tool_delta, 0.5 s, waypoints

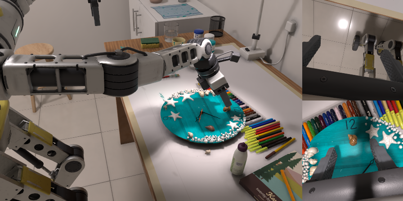R 231 507 730, 48 87 11, 22 0 -97, 61. L -226 351 1074, 0 100 0, 27 0 -96, 110. Camera 589, -1 58 82, 100 1 0

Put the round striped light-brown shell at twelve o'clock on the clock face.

R434519410500488500540 L500500500
